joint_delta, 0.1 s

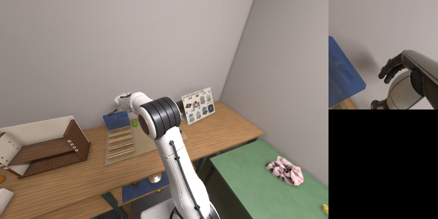R joints -16 28 89 -89 20 65, 852 150 261, 44 -25 -86, 89 25 38, 60, tips 21 22 177, 34 104 178, 9 101 178, -14 58 93, -30 55 84. Torso joints 588. Base. Camera 24 127 791, 76 -28 -59, -35 -94 0

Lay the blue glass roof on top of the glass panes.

R462537425651597363481t500511500i500487500m500489500r500500500l500500500 B500500500
